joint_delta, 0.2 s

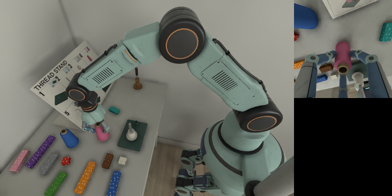R joints -15 36 84 -2 53 150, 535 150 80, -1 0 -100, -69 -73 1, 38, tips 0 -27 146, 23 13 147, -24 14 146. Torso joints 271. Base. Camera 209 419 668, 23 -64 -73, -94 -33 -1

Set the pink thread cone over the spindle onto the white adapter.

R500500500500500500485t500508497i491494495m509495496 B500500500
